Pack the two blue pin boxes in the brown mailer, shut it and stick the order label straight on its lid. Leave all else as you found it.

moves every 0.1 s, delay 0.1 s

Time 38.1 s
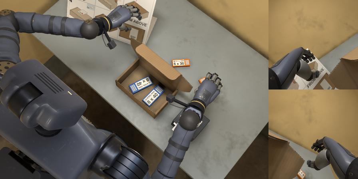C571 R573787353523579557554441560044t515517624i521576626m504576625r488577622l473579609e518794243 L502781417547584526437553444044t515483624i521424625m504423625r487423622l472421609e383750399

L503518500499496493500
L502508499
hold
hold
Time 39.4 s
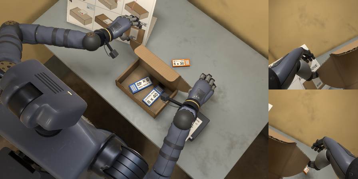C571 R566788351519584551557448563044t515518624i521576626m504576625r488577622l473579609e515794244 L502788410550583524443552437044t514482624i521424625m504423625r487423622l472421609e383761393

R482503497491499508500 L499503481491501508500
R480504500489497509500t504499500 L503503478490504510500t505501501
R478504504489493510500t508499501 L507503476489507510500t508501501
R477504507491490511500t511500501 L510504476488509508500t511500501
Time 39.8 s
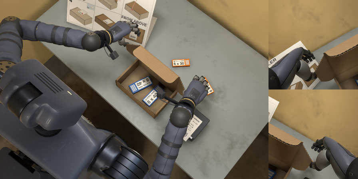C571 R558790349508592539560464572044t508517624i521576626m504576625r488577622l473579609e517794245 L500789401539591511434536434045t508484624i521424625m504423625r487423622l472421609e385757396

R479505510494489512500t510501501 L513505480488511506500t510499501
R481505511497489512500 L514504482488512502500t508498500
R482504509501490509500t505502500 L511504482491510497500
R481505505506493505500 L506505482496507493500t504497500
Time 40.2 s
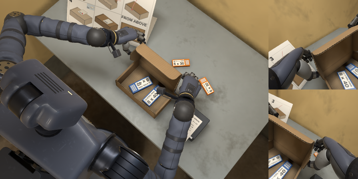C571 R549791352487594532552479583045t516517625i521576626m504576625r488577622l473579609e523793250 L505791392534594490422521441045t517484625i521424625m504423625r487423622l472421609e390753399

R481509496511496500500 L497509481502504489500t503498500
R482512487515497495500 L489512482506502485500t502499500
R485515484517497493500t501501500 L486514484508502484500t501499500
R488516485517496493500 L487516488508504484500
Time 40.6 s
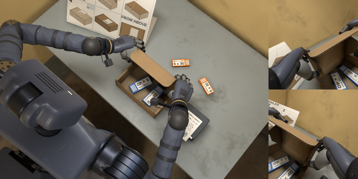C571 R541795350486587546545464582044t518518625i521577626m504576625r488577622l473579609e516793241 L504795385548587491424537447044t518482625i521424625m504423625r487423622l472421609e384760394

R492518488515494493500t500500499 L489517491508506485500t499500500
R494517490513492494500t499500500 L490517493508508487500e478518474
R497514491509488495500i500497500 L492514495506511492500t499500500
R499510493504485496500t499500500 L494511498504515498500t499500500
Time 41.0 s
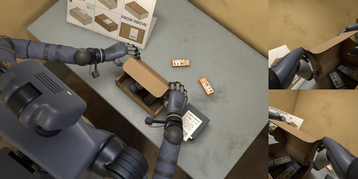C571 R538801346488577562533444576045t517517624i521579626m504576625r488577622l473579609e514786223 L500801381564577494428557460044t517482624i521422626m504423625r487423622l472421609e373769383

R502509494498485497500 L495509500503516502500t499500500i500502500
R502509494494486498500t500501500i500496499 L495508500502514505500i500503500
R500508494493490499500t500501500i499495499 L495507499501510507500
R499507494493494499500i499495499 L495506499500506508500i500504500
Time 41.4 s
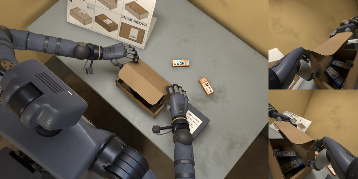C571 R538804343479580556514445583045t516517624i521579625m504576625r488577622l473579609e542768218 L497804380559579484420555478046t515483625i521422626m504423625r487423622l472421609e372761389

R498504496495497500500t499500500i499494499 L496504498
Ri500494500 Li500504499
hold
hold
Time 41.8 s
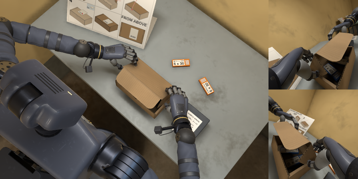C571 R537806342477583551511450586044t515517624i521577625m504576625r488577622l473579609e547764219 L496806379554582482416551481044t515483625i521423625m504423625r487423622l472421609e375755394

Rt500501500i500498500r500495500l500495500 L499495499500500503500t500509500i500494500m500492500r500492500l500491500
Rt500507499i500496499m500498499 L497489498499500506500t500510500i500490500m500490500r500490500l500490500
L495481496498500509500i500490500m500492500
Rt500506499m500498500r500498500l500498500 L493476492498499512500i500495500
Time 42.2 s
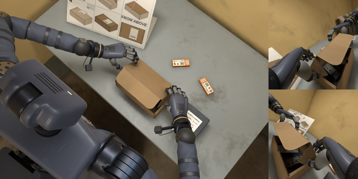C571 R537806342477583551511450586040t515521624i521576625m504575625r488572622l473574609e547764219 L495803379549585481413545480060t515490625i521416625m504415625r487415622l472412609e376750397

Rt500504500i500495500r500498500l500498500 L490474485498498511500
Rm500498500 L489476477498498509500
Rt500502500i500495500m500498500r500498500l500498500 L493481471498497506500e507487505
Rt500502500i500494499m500498500r500498500l500498500e497503500 L501487468499497503500
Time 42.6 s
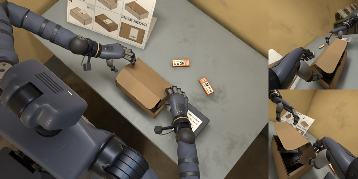C571 R537806342477583551511450586034t515526624i521576625m504573625r488570622l473572609e547764219 L491793371537591480408532477064t515493625i521413625m504414625r487413622l472411609e378735403

Rt500502500i500493499m500498500r500498500l500498500 L514494468499498502500
Rt500502500m500498500r500498500l500498500 L524499470499499502500
Rt500495501i500496500m500500501r500503500l500503500 L527503476499499501500
L524507483499499501500
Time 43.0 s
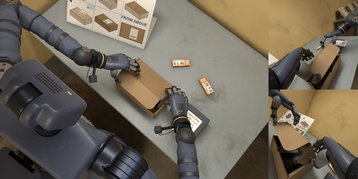C571 R537806342477583551511450586030t515528623i521574625m504571625r488568622l473570609e546765219 L497791358535591479408529473064t515493625i521413625m504414625r487413622l472411609e389738405

Ri500495500 L518511492500500501500e524510499
L512514500e515505499
Ri500494500 L509517506500501500500
Ri500494500 L507518508500501500500t499499500
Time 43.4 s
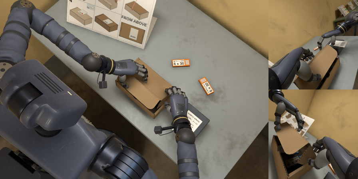C571 R537806342477583551511450586035t515523624i521574626m504572626r488571622l473573609e546765219 L504796356533592479408527473065t516494624i521413625m504414625r487413622l472411609e400743405

Ri500494499 L505518506501501499500
L503518504501502498500t498498500
L500519501501502497500
R502498500i500499500 L497519498501501497500
